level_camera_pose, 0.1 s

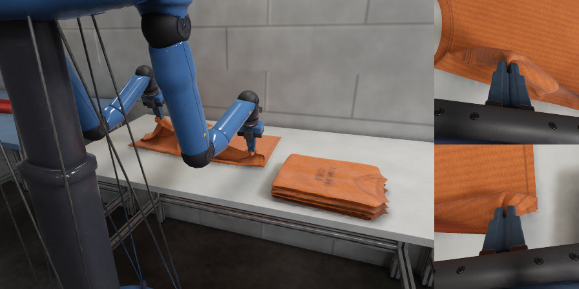R 124 517 1156, 10 96 27, 95 0 -32, 4. L -279 439 1375, 12 92 36, 95 -1 -31, 5. Base. Camera 599, -1 40 92, 100 3 0
R531629539510596527595500468004 L430610594512592536595499469005 B500500500

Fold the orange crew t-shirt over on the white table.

R530629537509596526595500468006 L428607589512593535595500469000
